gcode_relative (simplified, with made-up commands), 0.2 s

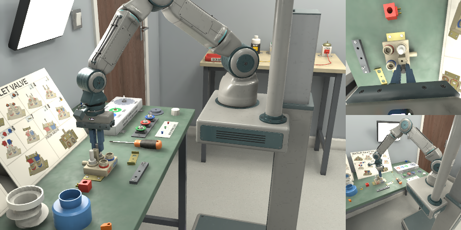R 459 370 68, -1 0 -100, 100 4 -1, 12. Base. Camera -77 1350 603, 26 -90 -36, -96 -28 0

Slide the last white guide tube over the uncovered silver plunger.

G91 G1 X0.0 Y0.0 Z0.0 A0.0 B0.0 C0.0 S26.7
